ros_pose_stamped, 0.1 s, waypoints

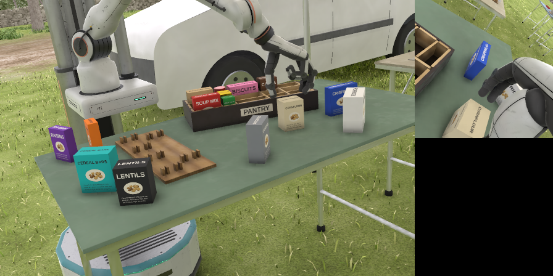R 643 453 131, -2 -1 -100, 29 96 -1, 83, tips 21 14 176, 34 118 178, 9 119 178, -14 57 94, -31 55 85. Base. Camera 1697 -414 491, -83 43 -34, 50 86 -12
pose: {position: {x: 0.6433, y: 0.4534, z: 0.1307}, orientation: {x: -0.148, y: -0.989, z: 0.005, w: 0.007}}
gripper: {position: 0.0831}
thumb: {thumb_x: 0.0212, thumb_y: 0.0141, thumb_z: 0.1764}
index: {index_x: 0.0338, index_y: 0.1183, index_z: 0.1780}
middle: {middle_x: 0.0090, middle_y: 0.1187, middle_z: 0.1777}
ring: {ring_x: -0.0138, ring_y: 0.0569, ring_z: 0.0940}
little: {little_x: -0.0305, little_y: 0.0555, little_z: 0.0849}
base: {forward: 0.0000, left: 0.0000, turn_left: 0.000}

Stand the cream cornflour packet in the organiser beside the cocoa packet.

pose: {position: {x: 0.6442, y: 0.4543, z: 0.1301}, orientation: {x: -0.156, y: -0.988, z: 0.000, w: -0.001}}
thumb: {thumb_x: 0.0213, thumb_y: 0.0142, thumb_z: 0.1764}
index: {index_x: 0.0338, index_y: 0.1185, index_z: 0.1780}
middle: {middle_x: 0.0090, middle_y: 0.1189, middle_z: 0.1778}
ring: {ring_x: -0.0138, ring_y: 0.0569, ring_z: 0.0941}
little: {little_x: -0.0303, little_y: 0.0555, little_z: 0.0850}
base: {forward: 0.0003, left: 0.0000, turn_left: 0.000}
